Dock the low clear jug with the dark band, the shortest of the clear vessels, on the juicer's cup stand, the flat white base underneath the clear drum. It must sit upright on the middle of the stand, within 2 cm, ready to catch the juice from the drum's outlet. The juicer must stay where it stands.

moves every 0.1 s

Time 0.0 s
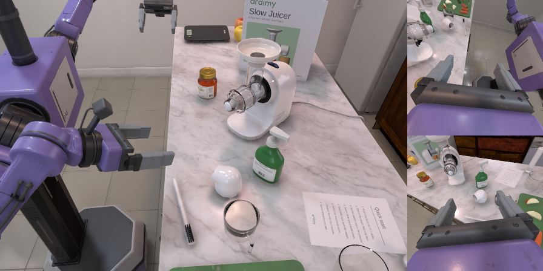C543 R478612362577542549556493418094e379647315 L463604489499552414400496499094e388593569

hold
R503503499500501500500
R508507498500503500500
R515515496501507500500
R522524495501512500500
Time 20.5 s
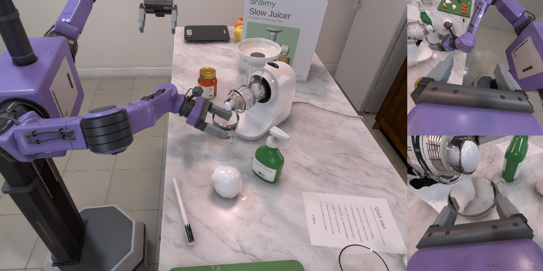C543 R523660433590539482481500402083e451607368 L463604489499552414400496499094e388593569

R526500517500503499500
R528500518500503499500
R527501518
R523500515500501500500
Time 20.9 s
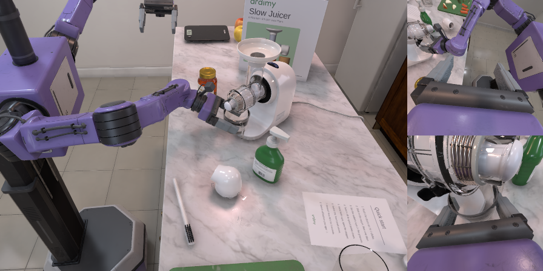C543 R533661439590538479477500403083e454610377 L464605490499552414400496499094e388593569

R519500512
R515500510
R513500509
R511501507
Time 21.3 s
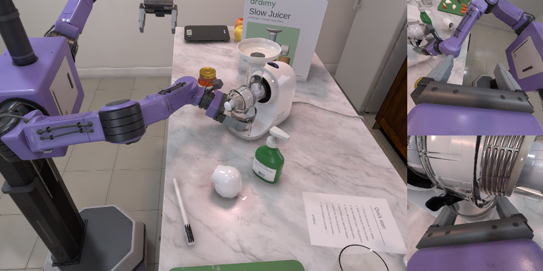C543 R538661443590539479477500403083e455613382 L463605489499552414400496499094e388593569

R509502506
R505504503
R503505502
hold
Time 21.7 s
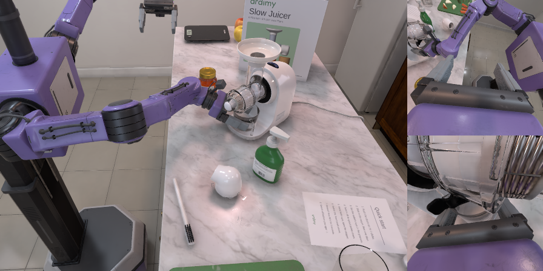C543 R540662444590539479477500403083e455615384 L464605489499552414400496499094e388593569

hold
hold
R500501500499500500511
hold
hold
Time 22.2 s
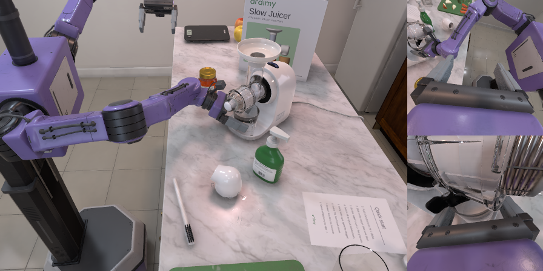C543 R540663444590538479477500403094e455615385 L463605489499552414400496499094e388593569

hold
R496499500
R491498501
R483497503
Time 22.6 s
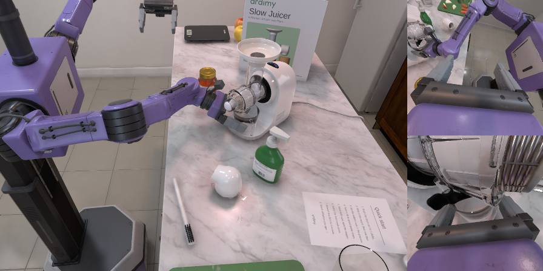C543 R538663445590538479477500403094e455614384 L464605489499552414400496499094e388593569

R475496506
R466493508
R458489510
R452482511
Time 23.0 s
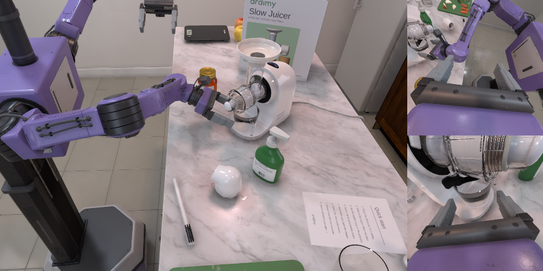C543 R526660447590538479478500403094e454610384 L464605489499552414400496499094e388593569

R449477512
R452475511
R459475510
R469479507
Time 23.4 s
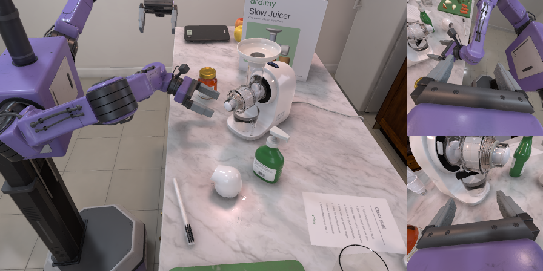C543 R512652451590538479478500403094e451600385 L463604489499552414400496499094e388593569

R478483505
R487490503
R494495501
hold
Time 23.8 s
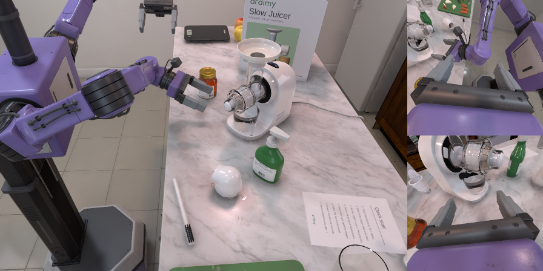C543 R506648452590538479477500403094e449596386 L463605489499552414400496499094e388593569

hold
hold
hold
hold
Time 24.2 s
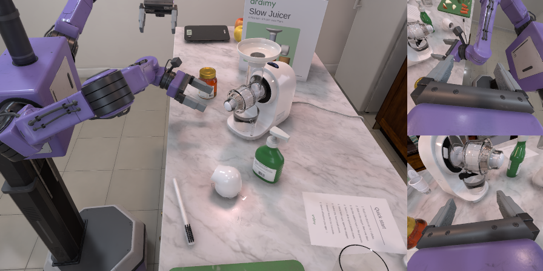C543 R506648452590538479477499403094e449596386 L463605489499552414400496499094e388593569

hold
hold
hold
hold
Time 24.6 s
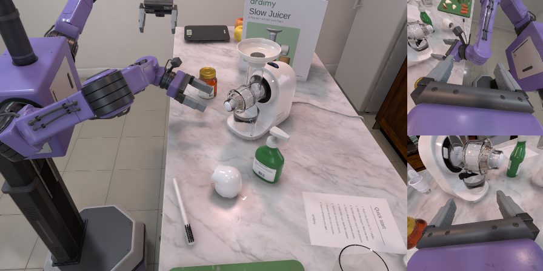C543 R506648452590538479477499403094e449596386 L463605489499552414400496499094e388593569

done
